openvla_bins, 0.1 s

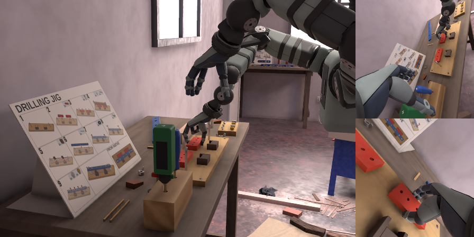R 64 86 1354, 0 97 22, -96 -6 28, 34, tips 13 16 104, 20 63 105, 6 63 105, -9 36 47. L 77 -59 880, 0 97 23, 69 16 -70, 81, tips 13 10 103, 18 -89 104, 3 -89 105, -11 -90 102. Base. Camera 432, 0 -97 -23

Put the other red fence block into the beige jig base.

128 128 128 128 128 128 120 128 124 128 128 130 128 128 130 128 128 128 128 128 128 128 128 128 128 255 128 128 128 128 128 128 128 128 128 128 128 128 128 128 128
